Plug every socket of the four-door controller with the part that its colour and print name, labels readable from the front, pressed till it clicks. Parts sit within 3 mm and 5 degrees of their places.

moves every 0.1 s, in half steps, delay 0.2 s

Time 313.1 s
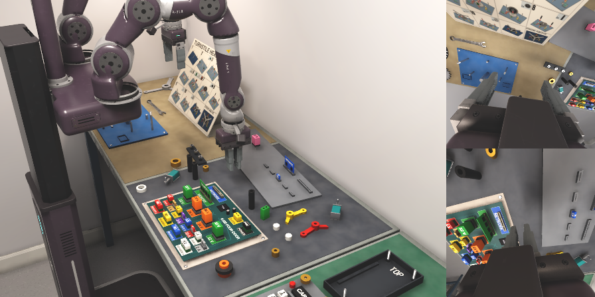C529 R502691570500600499592501539015e482568569 L444644675500600501550501413094e405532658

R618498564502506499500
R617500563502506499500
R608500557502504499500
R584500545503504498500
R557502530
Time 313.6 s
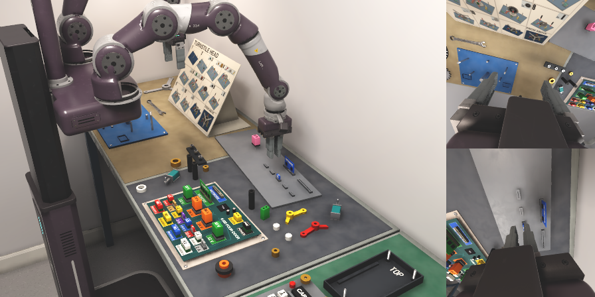C529 R530691586499600499593501535015e488578576 L444644675500600501550501413094e404532658

R531504514500502497500
R509504506
R500502500
hold
hold
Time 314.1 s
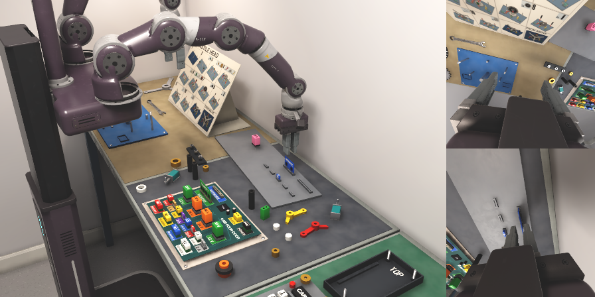C529 R541692591500600500594500534015e491589580 L444644675500600501550501413094e404532658

hold
R497514500500498500500
R496530501
R496540501
R497540500
R499532498
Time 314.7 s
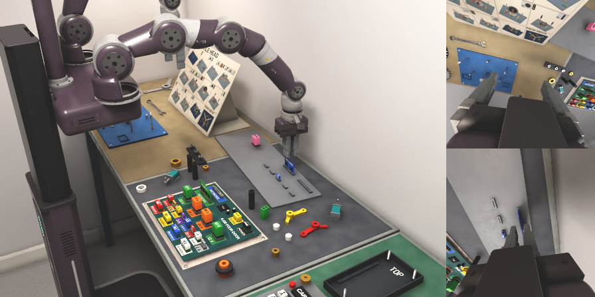C529 R541696591500600500594500534015e491593580 L444644675500600501550501413094e404532658

R497522500
R497510500
R497502500
hold
R497498500500498500485
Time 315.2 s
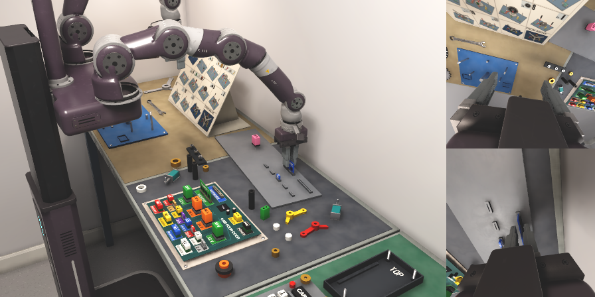C529 R542704591500600500594500534015e492600580 L444644675500600501550501413094e404532658

hold
hold
hold
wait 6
R494482499
R493464498
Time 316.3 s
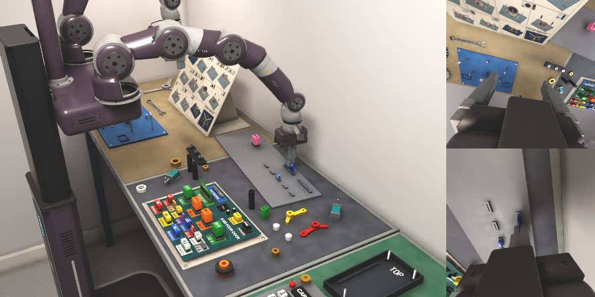C529 R542704591500600500594500535000e492600580 L444644675500600501550501413094e404532658

R481440492
R464424482
R434436465500498500500
R406456451500496500500
R388476441498494501500
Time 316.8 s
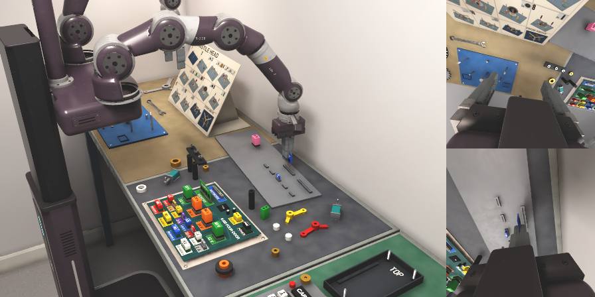C529 R538693589500600500594500535000e490586579 L444644675500600500550501413094e404532658

R380490437498494501500
R375498433498494501500
R375500433498494501500
R379506435498494501500
R387516439498496501500e496496461 Le499500498
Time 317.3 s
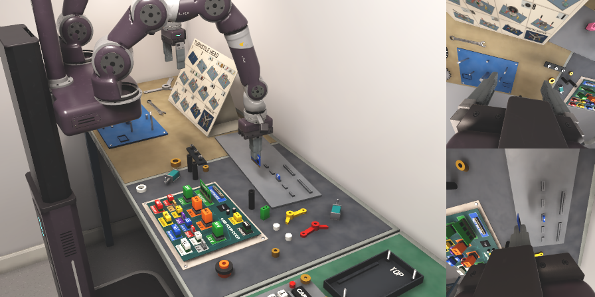C529 R506688572501600500591499540000e480565568 L444644675500600500550501413094e405532658

R411536454500496503500e522524466 Le499502498
R438554471500496503500e531550474
R468550484
R485534494
R494514499
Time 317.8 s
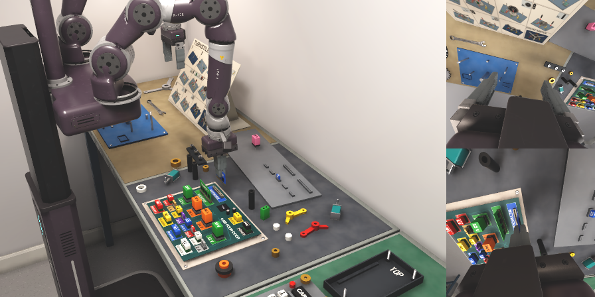C529 R483695561500600501590500544000e483569561 L444644675500600500550501413094e404532658

hold
R497498500
hold
hold
hold
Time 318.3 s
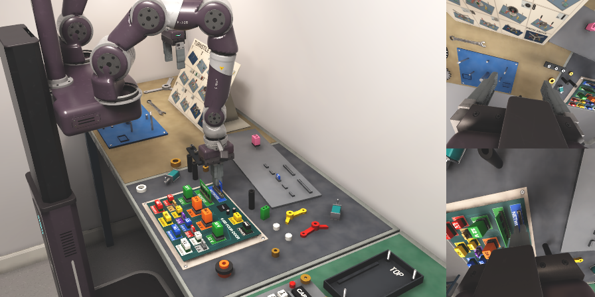C529 R482700560500600500590500544000e484574560 L444644675500600501550501413094e404532657

hold
R498498501
hold
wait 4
R498502501
R498506501
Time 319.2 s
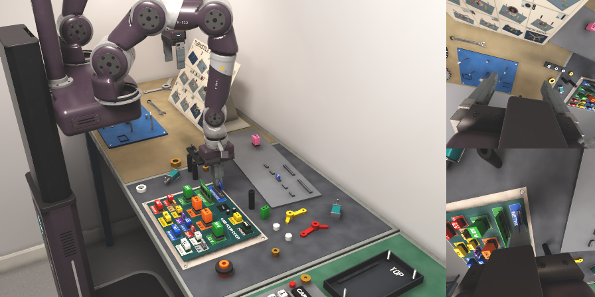C529 R482700560500600500590500544000e484574560 L444644675500600501550501413094e404532658

R496508501
R497508500
R498506501
R497508500
hold
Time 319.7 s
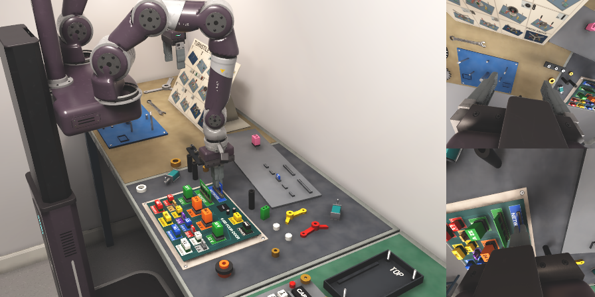C529 R482702560500600500590500544000e485576561 L444644675500600501550501413094e404532658

hold
hold
hold
R497506500
R497510500
R497516500
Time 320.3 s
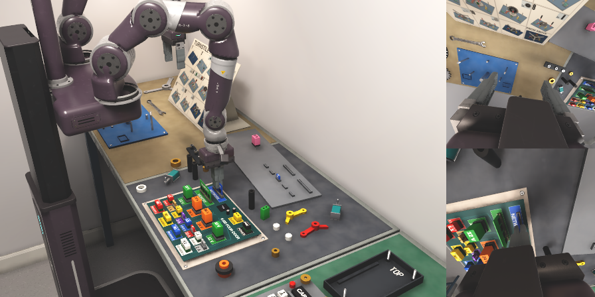C529 R482703560500600500590500544000e485577560 L444644675500600500550501413094e404532658

R497522500
hold
hold
R497512500
R497506500
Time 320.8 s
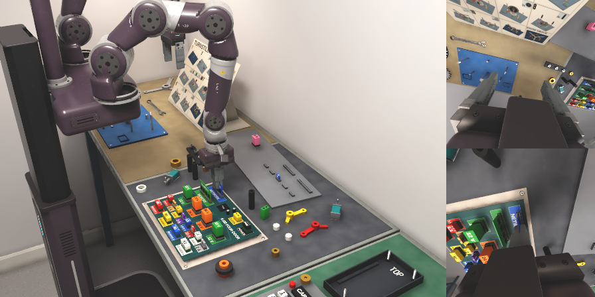C529 R482703560500600500590500544000e485577560 L444644675500600500550500413094e404532658

R497500500
R497496500
hold
hold
hold
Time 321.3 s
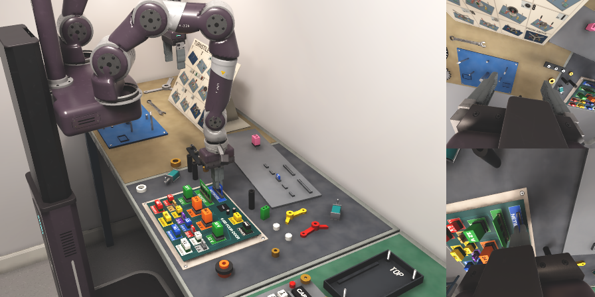C529 R482703560500600500590500544000e485577561 L444644675500600501550501413094e404532658

hold
R497498500500500500511
hold
hold
R498496501
R500484500
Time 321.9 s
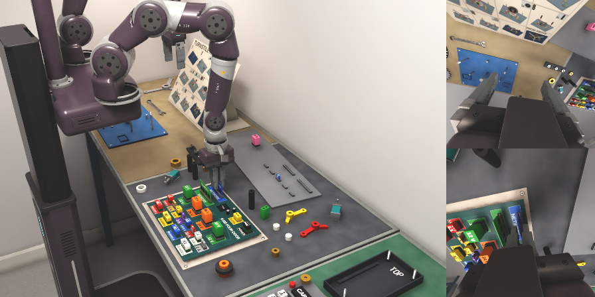C529 R482703560500600500590500544011e485577560 L444644675500600501550501413094e404532657

R498464494
R496436475
R494414452500500500540
R490404417500500500540
R488402387500500500540e425412414
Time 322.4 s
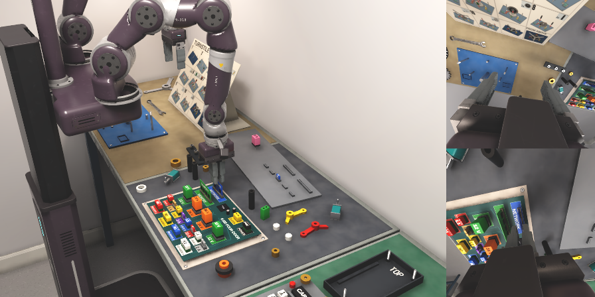C529 R482695558500600500590500544011e482569558 L444644675500600500550501413094e404532657

R487408372500500500540e409422418 Le506498501
R487412370501500502534
R489436381
R487466402
R492484433
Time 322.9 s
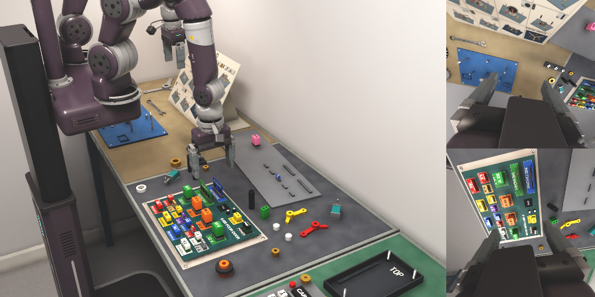C529 R479670529501600501590499544094e462547537 L444644675500600500550501413094e405532658

R495494464
R496498485
hold
hold
hold
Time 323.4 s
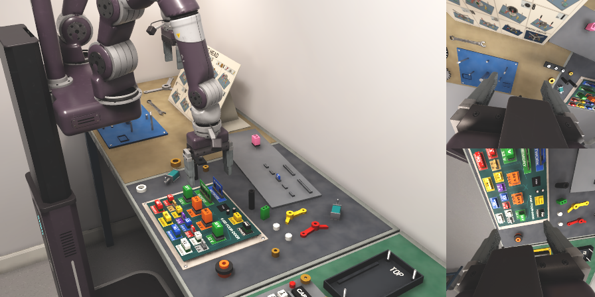C529 R477666513500600501590500544094e456545530 L444644675500600501550501413094e405532658

hold
hold
hold
hold
hold
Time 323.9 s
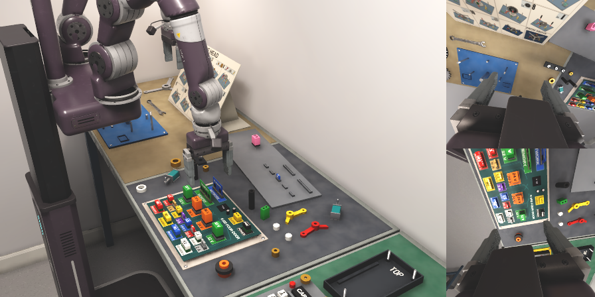C529 R477666513500600500590500544094e456545530 L444644675500600501550501413094e405532658

hold
hold
hold
hold
